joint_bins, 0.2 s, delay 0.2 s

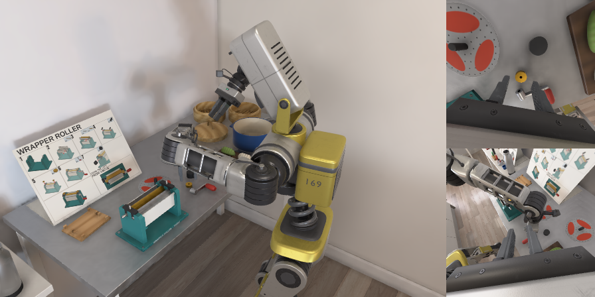R joints 75 70 -43 134 -76 72 10, 360 -148 1179, 39 59 -71, 84 -55 0, 24. L joints 92 -9 -111 63 -78 72 16, 456 -91 911, 0 1 -100, -81 -59 0, 46. Torso joints 451. Base. Camera -200 998 1794, 36 -78 -51, -91 -41 -1

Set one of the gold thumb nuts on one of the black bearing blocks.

128 128 128 128 128 128 128 56 123 126 126 123 126 126 127 107 128 128 128 128
